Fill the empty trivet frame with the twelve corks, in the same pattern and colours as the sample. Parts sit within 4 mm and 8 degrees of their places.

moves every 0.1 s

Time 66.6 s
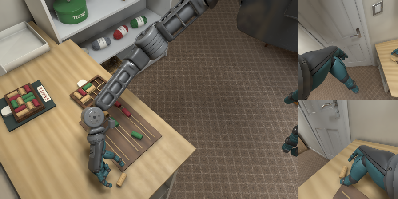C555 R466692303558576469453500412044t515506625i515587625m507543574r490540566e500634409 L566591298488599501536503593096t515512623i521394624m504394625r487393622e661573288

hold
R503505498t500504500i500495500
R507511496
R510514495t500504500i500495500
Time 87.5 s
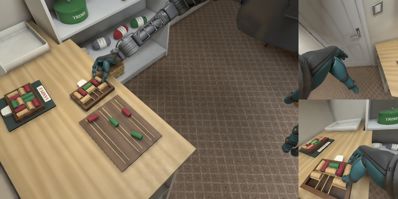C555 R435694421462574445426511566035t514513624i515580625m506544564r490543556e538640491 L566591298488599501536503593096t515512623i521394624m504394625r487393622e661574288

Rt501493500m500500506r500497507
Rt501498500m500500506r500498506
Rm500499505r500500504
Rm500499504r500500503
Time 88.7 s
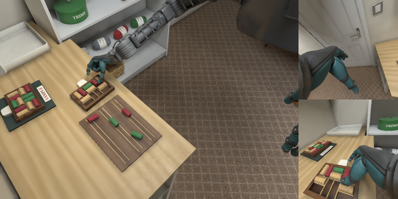C555 R430690418456574450427503568044t515506625i515587625m506543574r490540566e534642488 L566591298488599501536503593096t515512623i521394624m504394625r487393622e661574288

R498503498
R499502500501500500500
hold
hold
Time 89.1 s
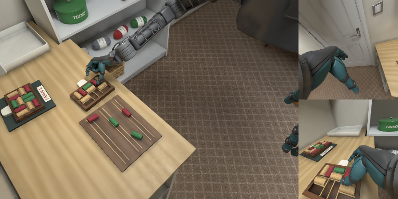C555 R429691417455575451427501568044t515506625i515587625m506543574r490540566e533643487 L566591298488599501536503593096t515512623i521394624m504394625r487393622e661574288

hold
R499501501
R497502502
R496503502
R497504503
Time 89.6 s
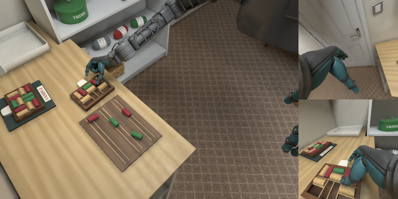C555 R428692418455575451427501568044t515506625i515587625m506543574r490540566e533643487 L566591298488599501536503593096t515512623i521394624m504394625r487393622e661574288

R498504503
R498503502
hold
R500499500
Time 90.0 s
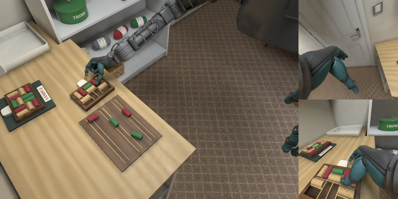C555 R428693419455575451427501568044t515506625i515587625m506543574r490540566e533643487 L566591298488599501536503593096t515512623i521394624m504394625r487393622e661574288

R502492499
R505484497e499494505
R516481487e502497503
R528483478500501500500e506504499
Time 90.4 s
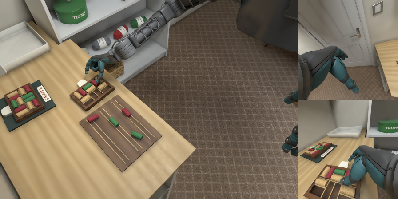C555 R431687416455575451427501568044t515506625i515587625m506543574r490540566e533641488 L566591298487599501536503593096t515512623i521394624m504394625r487393622e661574288

R537489471500502500500e509510495
R540494469500502500500e509512491
R540497468e508514488
R540499468500501500500e507515486
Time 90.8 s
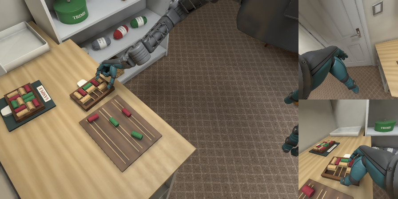C555 R445684405454575452429501570044t515506625i515587625m506543574r490540566e537646485 L566591298488599501536503593096t515512623i521394624m504394625r487393622e661574288

R540500467500501499500e507516483
R540501467500501499500e507516481
R540503467500501500500e507517479
R539505467501502500500e507518476
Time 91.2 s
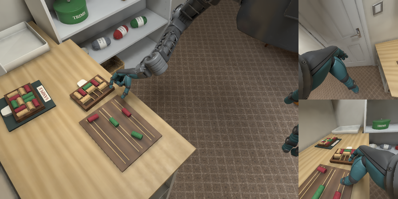C555 R463685390453575454430501571044t515506625i515587625m506543574r490540566e540653477 L566591298488599501536503593096t515512623i521394624m504394625r487393622e661574288

R535507468e507517474
R529509470500501499500e507515475
R518512478
R506512485
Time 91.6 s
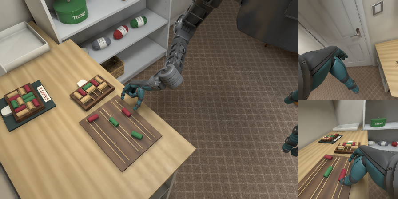C555 R475689378453576455432501573044t515506625i515587625m506543574r490540566e543660467 L566591298488599501536503593096t515512623i521394624m504394625r487393622e661574288

R500508493500500500500
hold
hold
hold
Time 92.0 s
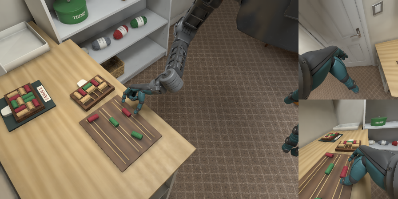C555 R475691376453576455432501573044t515506625i515587625m506543574r490540566e543661465 L566591298488599501536503593096t515512623i521394624m504394625r487393622e661574288

hold
hold
R497505498t500504500i500494500
R495510496500501500500
R494513494t500504500i500494500
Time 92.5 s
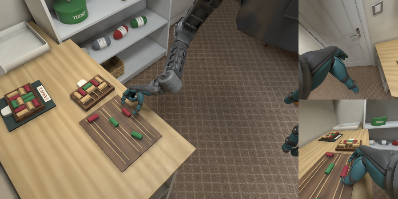C555 R474693375453576455432501573039t515509625i515583625m506543574r490540566e543661464 L566591298488599501536503593096t515512623i521394624m504394625r487393622e661574288

R495512494t500503500i500495500
R496509496501500500500t500503500i500495500
R497506498t500503500i500495500
Rt500504500i500495500
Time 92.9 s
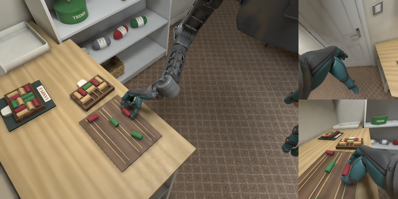C555 R472697373453576456432500574032t515512625i515577625m506543574r490540566e542662461 L566591298488599501536503593096t515512623i521394624m504394625r487393622e661574288

Rt500504500i500496500
Rt500504500i500496500
Rt500501500i500499500
Rt500505499i501495499m500500499r500500499
R500498500t500510499i501491499m500500497r500500497
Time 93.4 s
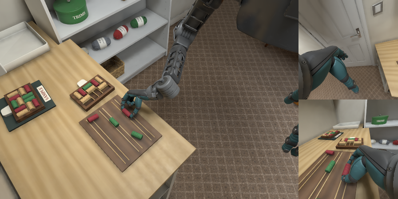C555 R472697373453576456432500574029t515515624i515574625m506543574r490540566e542662461 L566591298488599501536503593096t515512623i521394624m504394625r487393622e661574288

R500490500e496498501
R499480501500499500500t501511499i501490499m500500497r500500497e493497503
R495471504500495498500i501489498m500500497r500500497e490493511
R492468507500490495500m500500497e486488518
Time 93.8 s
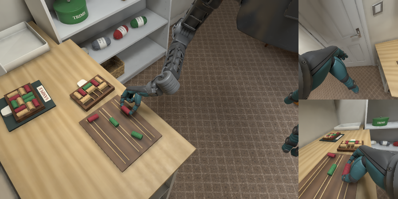C555 R472691374454577456431501573027t515516624i515573626m506543570r490540562e540661463 L566591298488599501536503593096t515512623i521394624m504394625r487393622e661574288

R490473510501486494500m500500497r500500497
R489480510502484493500
R490486510502483493500m500500497r500501497
R489488510501482493500
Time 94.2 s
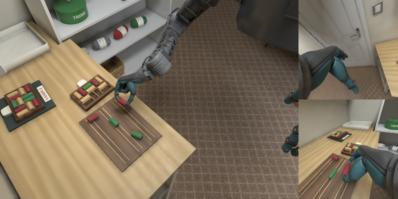C555 R468680378473581448416507554027t515516625i515573625m506543566r490540558e534653473 L566591298487599501536503593096t515512623i521394624m504394625r487393622e661574288

R488490511502482494500
R488491512502482495500m500501498r500501499e485474524
R488493512502483495500e486473523
R488494512502483495500
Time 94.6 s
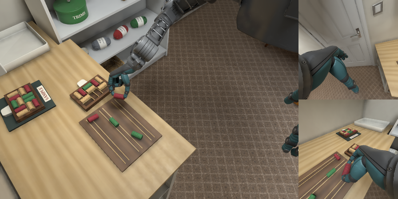C555 R464676382494584446406513531027t515516625i515573625m506544563r490542557e528643484 L566591298487599501536503593096t515512623i521394624m504394625r487393622e661574288

R487495512502482496500m500501499r500501499
R486496512502482497500
R486497513501482497500
R487498513501481498500
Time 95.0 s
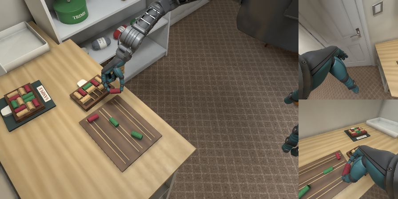C555 R460674387513585449402518506028t515516625i515573625m506545563r490543556e524633490 L566591298487599501536503593096t515512623i521394624m504394625r487393622e661574288

R487499513500481499500
R487500513500482500500
R487502513499482500500
R487503514498481500500
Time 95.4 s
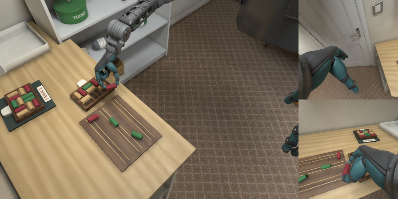C555 R455674393526585454404518479028t515516625i515573625m506545563r490543556e521625493 L566591298487599501536503593096t515512623i521394624m504394625r487393622e661574288

R486504514497482501500
R487505514496482501500
R488508513495482502500
R488509512494482502500
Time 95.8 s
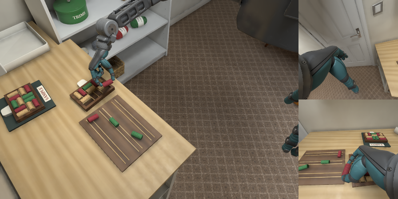C555 R450676398536583457411516456028t515516625i515573625m506545563r490543556e518623493 L566591298488599501536503593096t515512623i521394624m504394625r487393622e661574288

R489513512493483501500
R489515511492484500500
R490521510491485500500e492516481
R492524508491486500500e491516479
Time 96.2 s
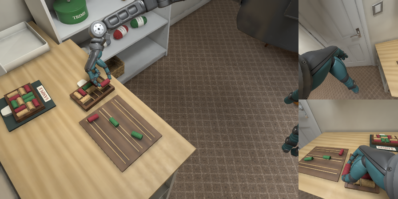C555 R445681403545579458424508435028t515516625i515573625m506545563r490543556e516629487 L566591298488599501536503593096t515512623i521394624m504394625r487393622e661574288

R496524505493491500500e494514482
R498521502497496500500
R500513501
R500504500500500500500
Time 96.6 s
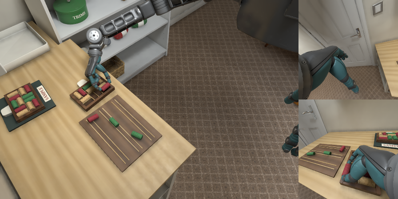C555 R444691405550575457432503427028t515516625i515573625m506545563r490543556e514634481 L566591298488599501536503593096t515512623i521394624m504394625r487393622e661573288

R500500500
hold
hold
R498502502
R497505504500501500500
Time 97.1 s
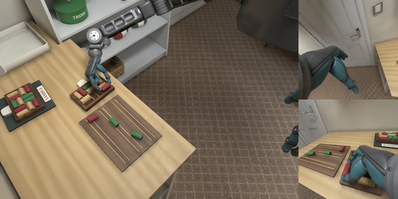C555 R444691405549575457432502427028t515516625i515573625m506545563r490543556e514634481 L566591298488599501536503593096t515512623i521394624m504394625r487393622e661574288

R498508503
R500509501
R500507500
R500505500
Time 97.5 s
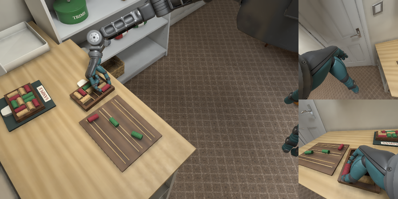C555 R443694406549575456431502427028t515516625i515573625m506545563r490543556e514635479 L566591298488599501536503593096t515512623i521394624m504394625r487393622e661574288

hold
R500501500
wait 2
Rt501508499i501492499
Rt500503500i500497500
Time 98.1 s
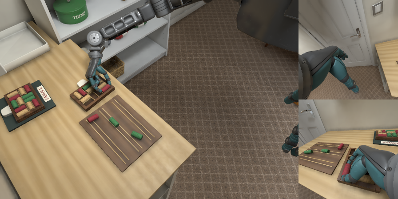C555 R443695406549575456431502427028t515516625i515573625m506545563r490543556e514636479 L566591298488599501536503593096t515512623i521394624m504394625r487393622e661574288

R500499500t500499500i500501500
Rt500497500i500503500
Rt500495500i500505500
Rt500488500i500514500m500499505r500498504
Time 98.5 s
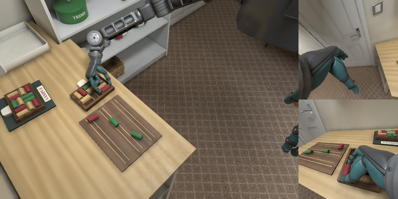C555 R443695406549575456431502427033t515513625i515576626m506545563r490543556e514636479 L566591298488599501536503593096t515512623i521394624m504394625r487393622e661574288

Rt500492500i500511500m500498507r500497506
Rt500496500m500498507r500498508
R500499500m500500506
R499492499t500501500m500500505r500500504
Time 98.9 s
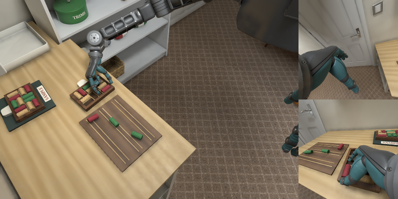C555 R443695406549575456431502427045t515505625i515587626m506543571r490540564e514636479 L566591298488599501536503593096t515512623i521394624m504394625r487393622e661574288

R498484497
R494479486499502501500
R490480474498503501500
R487485463496504502500
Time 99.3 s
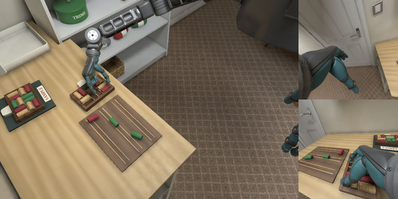C555 R441688402548575454430501429044t515506625i515587626m506543574r490540566e512634479 L566591298488599501536503593096t515512623i521394624m504394625r487393622e661574288

R485492458496505502500e487503481
R485498456496505502500
R485501456496505503500
R489505458496505503500
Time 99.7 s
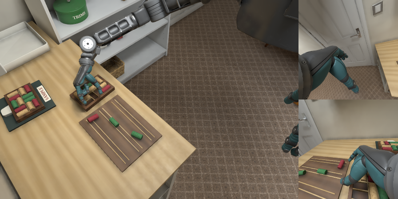C555 R434685382542574447425495434044t515506625i515587626m506543574r490540566e507636469 L566591298488599501536503593096t515512623i521394624m504394625r487393622e661574288

R493510464497505502500
R498512475498503502500
R502511485
R502508494500501501500
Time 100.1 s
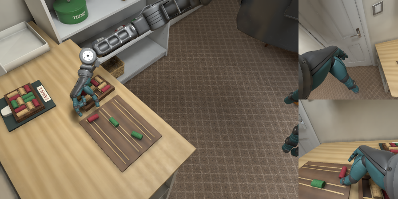C555 R432690371538573443422491438044t515506625i515587626m506543574r490540566e506641461 L566591298488599501536503593096t515512623i521394624m504394625r487393622e661574288

hold
R500500500
hold
R501500500t500503500i500496500
R503504497
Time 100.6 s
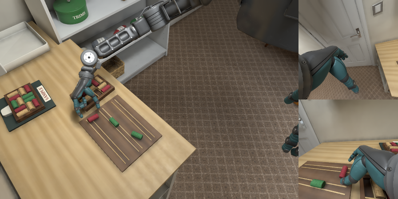C555 R432690370537573442422491438044t515506625i515587626m506543574r490540566e507641461 L566591298488599501536503593096t515512623i521394624m504394625r487393622e661574288

R505508494499500500500t500503500i500496500
R506510492t500503500i500496500
R506510492t500503500i500496500
R504507494t500503500i500496500
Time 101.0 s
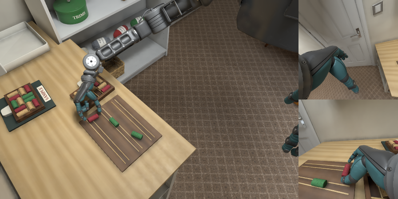C555 R435694367537572442422490438036t515511625i515581626m506543574r490540566e508643459 L566591298488599501536503593096t515512623i521394624m504394625r487393622e661574288

R503505497t500503500i500495500
Rt500503500i500495500
Rt500504500i500494500
R500500500t500504500i500494500
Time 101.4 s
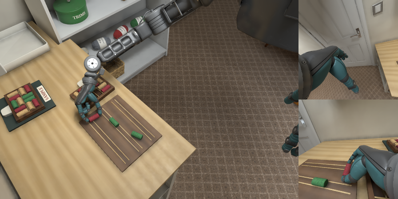C555 R435695366537572442422490438030t515514625i515575626m506543574r490540566e508644458 L566591298488599501536503593096t515512623i521394624m504394625r487393622e661574288

Rt500504500i500494500
Ri500496499
R500499500t501508499i501492498m500500498r500501498
R500492500t501511499i501490498m500500497r500500497
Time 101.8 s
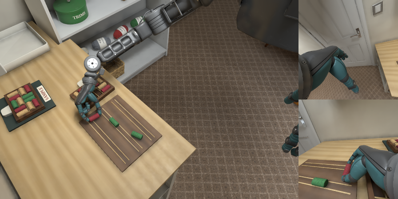C555 R435695366537572442422490438028t515515625i515572625m506543573r490541565e508644458 L566591298488599501536503593096t515512623i521394624m504394625r487393622e661574288

R499483502t501511498m500500497r500500497
R494476511501499499500t500512498i501489498m500500497r500500497e492485514
R490473521502496498500m500500497r500500497
R485480532502493498500t500511499m500500497r500500497
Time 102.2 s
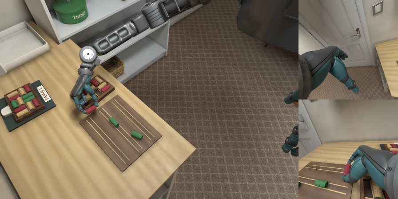C555 R433686371539573444423492436027t515516624i515573625m506543569r490540561e506639463 L566591298487599501536503593096t515512623i521394624m504394625r487393622e661574288

R483491538502492497500
R484504537503492497500m500500497r500501497
R486512531503493497500
R492516518502495498500m500500497r500501498
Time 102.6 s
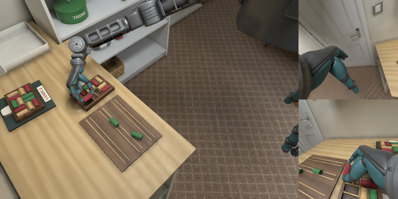C555 R427687387548573451431497427027t515516625i515573625m506543566r490541557e501635460 L566591298487599501536503593096t515512623i521394624m504394625r487393622e661574288

R497516507
R500510501m500501498r500501499
R500504500
hold
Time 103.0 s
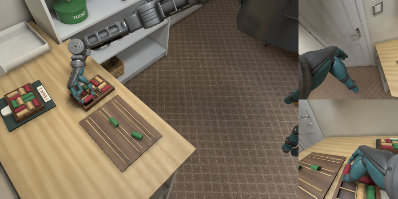C555 R427691388549573452432498427027t515516625i515573625m506544563r490542556e500635457 L566591298488599501536503593096t515512623i521394624m504394625r487393622e661574288

hold
R500503499
R499505498500501500500
R499508498
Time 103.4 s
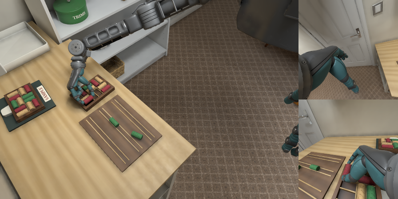C555 R426692387549573452431498427028t515516625i515573625m506544563r490542556e500635456 L566591298488599501536503593096t515512623i521394624m504394625r487393622e661574288

R499509499
R500507499
R500505500
hold
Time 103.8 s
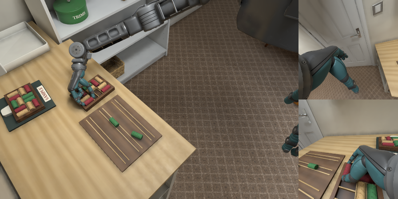C555 R426695387549573452431498427028t515516625i515573625m506544563r490542556e500636454 L566591298488599501536503593096t515512623i521394624m504394625r487393622e661574288

hold
hold
Rt500508499i501492499m500501499
Rt500502500i500498500m500501500
